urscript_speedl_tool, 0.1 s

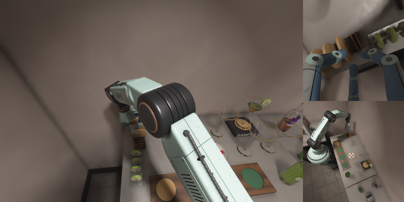R -88 608 461, 26 96 -6, -73 16 -66, 30, tips 0 -23 146, 20 12 147, -20 11 146. Base. Camera 751, 0 66 75, 100 0 0

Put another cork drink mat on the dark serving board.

speedl(in_tool([-0.078, -0.026, 0.026, 0.19, -0.18, 0.08]), a=5)
rq_move(201)
set_thumb([0.000, 0.000, 0.000])
set_index([0.000, 0.000, 0.000])
set_middle([0.000, 0.000, 0.000])
set_base([0.000, 0.000, 0.00])
